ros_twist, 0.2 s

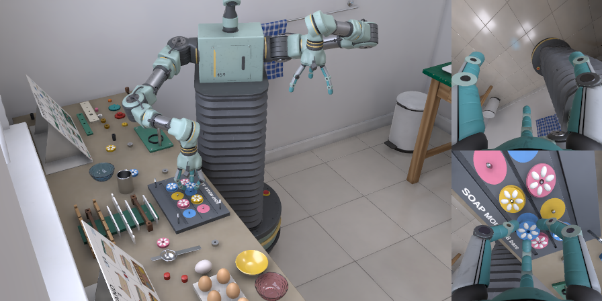R 559 -172 52, 0 0 -100, -57 -82 -1, 36, tips 0 -23 146, 24 14 146, -23 14 146. L 359 290 354, 0 0 -100, 34 -94 0, 142, tips 0 82 147, 71 -41 147, -71 -41 147. Base. Camera 2019 -86 1200, -83 3 -56, 4 100 -1

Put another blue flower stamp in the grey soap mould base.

right_twist: {linear: {x: 0.002, y: -0.001, z: -0.012}, angular: {x: 0.00, y: 0.00, z: 0.00}}
right_gripper: {position: 0.021}
right_thumb: {thumb_x: 0.000, thumb_y: 0.000, thumb_z: 0.000}
right_index: {index_x: 0.000, index_y: 0.000, index_z: 0.000}
right_middle: {middle_x: 0.000, middle_y: 0.000, middle_z: 0.000}
left_twist: {linear: {x: 0.000, y: 0.000, z: 0.000}, angular: {x: 0.00, y: 0.00, z: 0.00}}
left_gripper: {position: 0.142}
left_thumb: {thumb_x: 0.000, thumb_y: 0.000, thumb_z: 0.000}
left_index: {index_x: 0.000, index_y: 0.000, index_z: 0.000}
left_middle: {middle_x: 0.000, middle_y: 0.000, middle_z: 0.000}
cmd_vel: {linear: {x: 0.000, y: 0.000}, angular: {z: 0.00}}
